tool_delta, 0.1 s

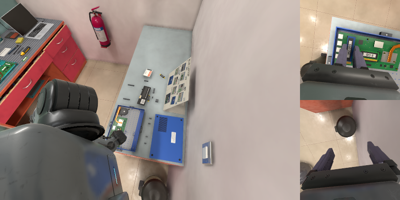R 31 801 -288, 10 99 8, 98 -9 -17, 94. L -263 914 148, -41 91 9, 19 -1 98, 20. Base. Head 70 63. Camera 961, 0 89 46, 100 0 0

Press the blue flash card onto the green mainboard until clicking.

R500500500 L500500501500500500480 B500500500 E500500
